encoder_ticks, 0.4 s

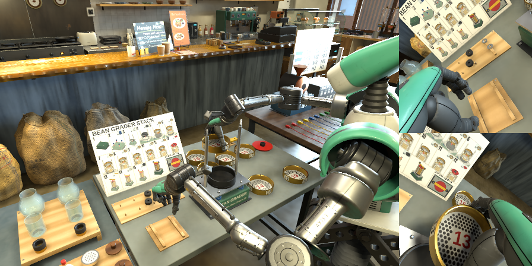R joints 93 9 -82 82 50 -103 96, 556 29 250, -5 2 -100, 87 -49 -5, 96, tips 14 -17 120, 22 113 119, 4 114 120, -13 113 119, -28 109 99. L joints 30 56 -15 96 66 -67 -11, 548 352 154, 0 1 -100, -91 41 0, 37, tips 15 -21 125, 24 -73 126, 6 -73 125, -10 -40 66, -21 -39 59. Torso joints 235. Base. Camera 107 890 790, 47 -76 -45, -85 -53 1
3109,2152,1117,2986,2621,878,3142,96,14,-17,120,22,113,119,4,114,120,-13,113,119,-28,109,99,2395,2686,1881,3144,2801,1281,1920,37,15,-21,125,24,-73,126,6,-73,125,-10,-40,66,-21,-39,59,235,0,0,2048

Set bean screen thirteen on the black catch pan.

3041,2098,1067,3009,2585,851,3289,96,14,1,124,20,100,123,4,109,120,-13,112,119,-28,110,98,2394,2687,1881,3145,2801,1281,1921,36,15,-21,125,24,-73,125,6,-73,126,-10,-40,66,-21,-39,59,235,0,0,2048
